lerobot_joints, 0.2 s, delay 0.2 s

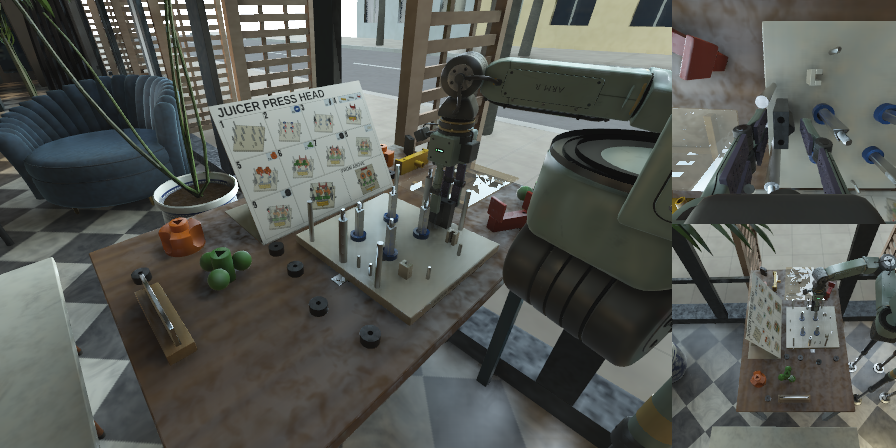R joints 103 100 -80 121 -76 94 20, 528 -265 82, -1 0 -100, 0 100 0, 42. Torso joints 611. Base. Camera 211 308 422, 64 -55 -54, -66 -75 -1
{"j1.pos": 103.1, "j2.pos": 100.2, "j3.pos": -79.9, "j4.pos": 121.3, "j5.pos": -76.2, "j6.pos": 93.5, "j7.pos": 19.7, "grip.pos": 35, "t1.pos": 611.0, "forward.pos": 0.0, "left.pos": 0.0, "turn_left.pos": 0.0}

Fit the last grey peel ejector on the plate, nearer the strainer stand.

{"j1.pos": 102.9, "j2.pos": 101.9, "j3.pos": -77.3, "j4.pos": 119.9, "j5.pos": -73.4, "j6.pos": 95.2, "j7.pos": 19.5, "grip.pos": 35, "t1.pos": 611.1, "forward.pos": 0.1, "left.pos": -0.1, "turn_left.pos": 0.0}
